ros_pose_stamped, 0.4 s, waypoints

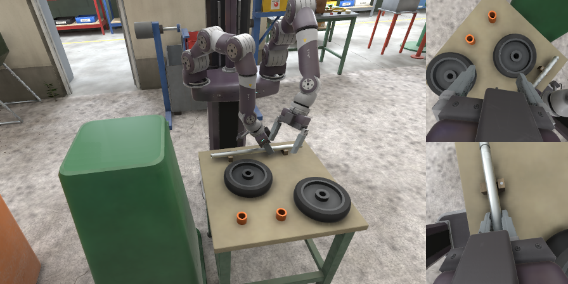R 335 109 25, 0 50 -86, 100 0 0, 24. L 523 82 198, 23 -41 -88, -86 -50 0, 94. Base. Camera 1250 -263 769, -80 10 -59, 14 99 -3
right_pose: {position: {x: 0.3355, y: 0.1091, z: 0.0251}, orientation: {x: -0.682, y: -0.683, z: -0.185, w: 0.184}}
right_gripper: {position: 0.0238}
left_pose: {position: {x: 0.5235, y: 0.0820, z: 0.1985}, orientation: {x: 0.841, y: -0.484, z: 0.209, w: 0.121}}
left_gripper: {position: 0.0940}
base: {forward: 0.0000, left: 0.0000, turn_left: 0.000}

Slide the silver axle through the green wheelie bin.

right_pose: {position: {x: 0.3351, y: 0.1094, z: 0.0285}, orientation: {x: -0.682, y: -0.683, z: -0.184, w: 0.184}}
right_gripper: {position: 0.0000}
left_pose: {position: {x: 0.5236, y: 0.0818, z: 0.1985}, orientation: {x: 0.841, y: -0.484, z: 0.209, w: 0.121}}
base: {forward: 0.0001, left: -0.0001, turn_left: 0.000}
